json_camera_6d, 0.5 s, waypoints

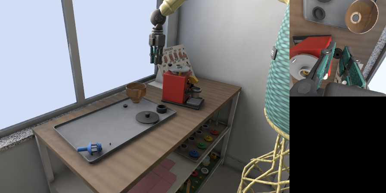R 66 -211 1127, -2 91 42, -67 -33 66, 21. Base. Camera 1327, 1 -91 -42
{"arm": {"position": [0.066, -0.211, 1.127], "rotation": [-0.739, 0.272, -0.617, -0.674, -0.326, 0.663], "gripper": 0.021}, "base": [0.000, 0.000, 0.000]}

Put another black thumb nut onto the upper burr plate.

{"arm": {"position": [0.206, -0.245, 1.155], "rotation": [-0.741, 0.276, -0.612, -0.671, -0.320, 0.669], "gripper": 0.012}, "base": [0.000, 0.000, 0.000]}
